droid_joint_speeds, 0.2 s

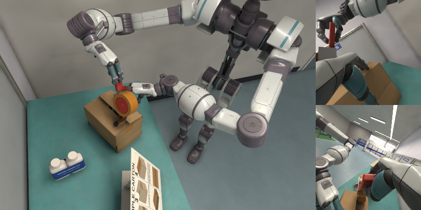R joints 59 54 -24 95 112 -85 -38, 632 -293 407, -1 34 -94, 28 90 32, 11, tips 22 42 152, 31 77 155, 5 70 152. L joints 85 14 -106 113 -7 -60 94, 550 -298 175, 43 -39 -81, -61 54 -58, 116, tips 22 13 152, 30 -116 157, 6 -130 154. Torso joints 563. Base. Camera 1120 206 1137, -54 -29 -79, -60 79 11

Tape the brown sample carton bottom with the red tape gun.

[0.00, 0.00, 0.00, 0.00, 0.00, 0.00, 0.00, 1.00, 0.000, 0.000, 0.000, 0.000, 0.000, 0.000, 0.000, 0.000, 0.000, -0.06, -0.02, -0.02, -0.17, -0.07, 0.13, 0.03, 0.04, 0.000, 0.000, 0.000, 0.000, -0.007, -0.001, 0.000, 0.000, 0.000, 0.000, 0.000, 0.000, 0.00]
